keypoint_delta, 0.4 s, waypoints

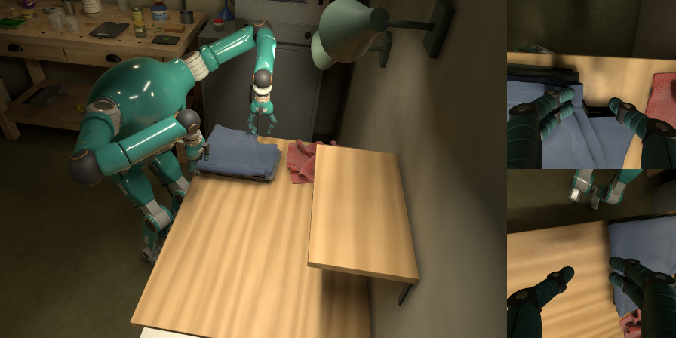R -160 844 969, 6 95 29, 24 -30 92, 45, tips 0 -31 146, 12 30 147, -12 30 147. L 58 912 1270, 2 100 -1, 98 -2 -17, 44, tips 0 31 146, 12 -29 147, -12 -30 147. Base. Camera 1783, 2 66 75, 100 -3 0

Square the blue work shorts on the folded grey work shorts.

R500500500t500500500i500500500m500500500 L504487497505500500497501501t500500500i500500499m500500499 B500500500
